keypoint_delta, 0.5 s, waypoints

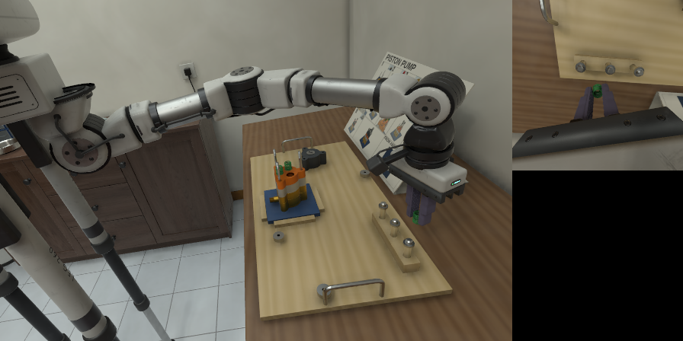R 239 396 414, 3 100 1, -35 0 94, 17. Base. Camera 504, -9 52 85, 99 17 0

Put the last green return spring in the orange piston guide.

R406454565517499545484499496 B500500500
